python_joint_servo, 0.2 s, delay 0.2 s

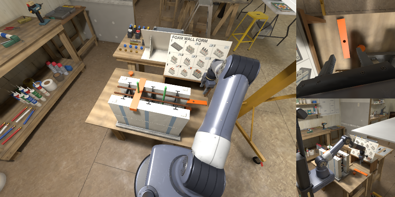R joints 11 65 54 0 61 65, 646 -113 214, -1 0 -100, -97 -24 1, 62. Torso joints 574. Base. Head 13 56. Camera 12 169 908, 55 13 -83, 22 -97 0
arm.servo_j([0.191, 1.141, 0.940, -0.001, 1.065, 1.136])
arm.gripper.move(0.062)
torso.move(0.574)
base.move(0.000, 0.000, 0.000)
head.move(0.225, 0.974)

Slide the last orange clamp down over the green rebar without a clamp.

arm.servo_j([0.224, 1.341, 0.825, -0.002, 0.967, 1.252])
